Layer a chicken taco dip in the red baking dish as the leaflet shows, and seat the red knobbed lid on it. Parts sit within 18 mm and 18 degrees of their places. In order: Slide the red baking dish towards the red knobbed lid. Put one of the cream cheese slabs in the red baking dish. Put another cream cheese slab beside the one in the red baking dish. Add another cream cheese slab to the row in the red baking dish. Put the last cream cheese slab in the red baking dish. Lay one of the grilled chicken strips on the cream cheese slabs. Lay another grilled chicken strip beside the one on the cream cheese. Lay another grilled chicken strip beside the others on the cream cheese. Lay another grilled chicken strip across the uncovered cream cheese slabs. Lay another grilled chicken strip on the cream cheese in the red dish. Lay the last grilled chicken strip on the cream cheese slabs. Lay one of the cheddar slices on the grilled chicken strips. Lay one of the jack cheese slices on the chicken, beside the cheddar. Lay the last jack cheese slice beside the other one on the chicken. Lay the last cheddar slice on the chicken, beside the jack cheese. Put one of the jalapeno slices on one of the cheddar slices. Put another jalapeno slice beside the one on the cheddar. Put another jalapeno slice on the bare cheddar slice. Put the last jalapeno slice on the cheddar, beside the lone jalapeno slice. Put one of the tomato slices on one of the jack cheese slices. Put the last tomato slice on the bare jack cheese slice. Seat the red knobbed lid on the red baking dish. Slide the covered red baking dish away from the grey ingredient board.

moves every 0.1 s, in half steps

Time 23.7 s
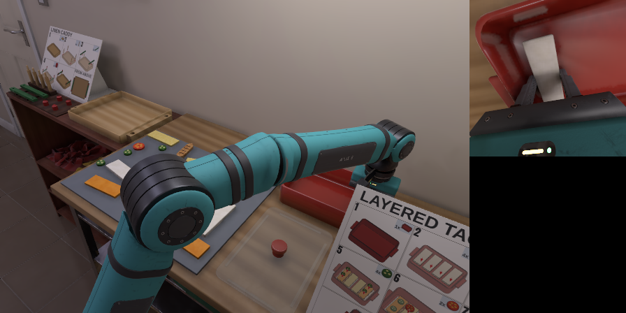C535 R588654407500600500417500556047

hold
hold
hold
R499498498500500500510
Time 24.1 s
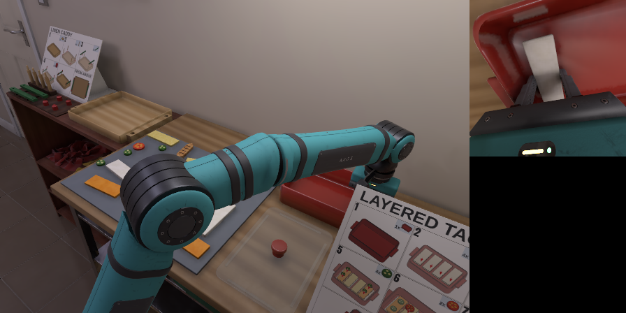C535 R588654407500600500417500556047

R499498498500500500505
hold
hold
R498492501
R498474501
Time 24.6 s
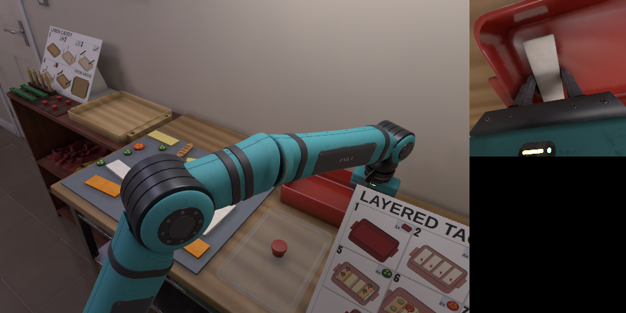C535 R588654407500600500417500556052

R497450499
R497414499
R492388498
R464388497
